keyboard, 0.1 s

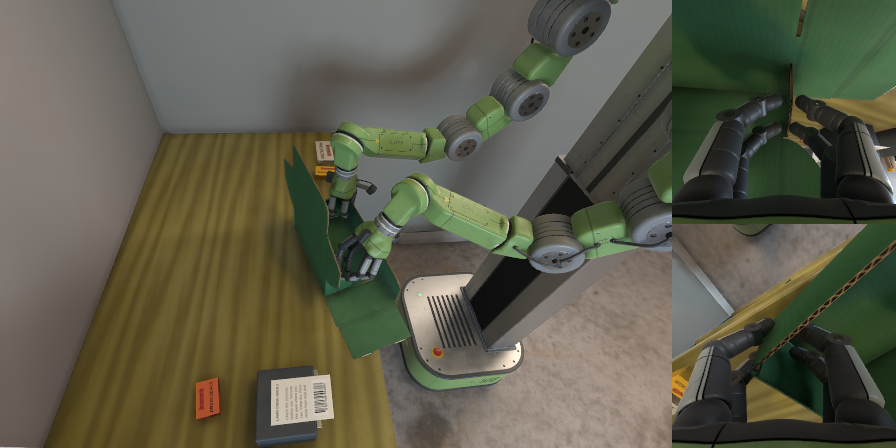R 65 732 676, 0 100 -1, -37 -1 -93, 2, tips 20 -17 143, 18 1 139, -18 14 144, -18 -14 143. L 70 690 440, -51 83 -25, 45 1 -89, 13, tips 18 20 146, 18 -10 147, -18 -10 145, -18 15 146. Base. Camera 1546, 5 76 65, 100 -7 0

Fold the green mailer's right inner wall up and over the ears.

R> x2 L> a7 r12 w13 i2 e1 l2 z13 thumb 0 -1 0 middle 0 1 0
